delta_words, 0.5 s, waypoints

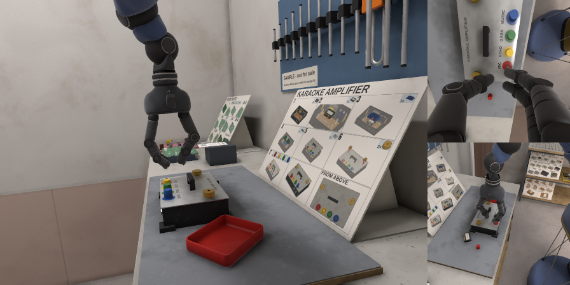R -112 134 649, 0 100 1, -98 0 -21, 18, tips 0 -21 176, 15 20 178, -15 19 178. Base. Camera 252, -1 16 99, 100 7 0

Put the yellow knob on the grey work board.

R left 5 down 8 near 55 tipnear 1 open 1t500500500i500500500m500501500 B500500500
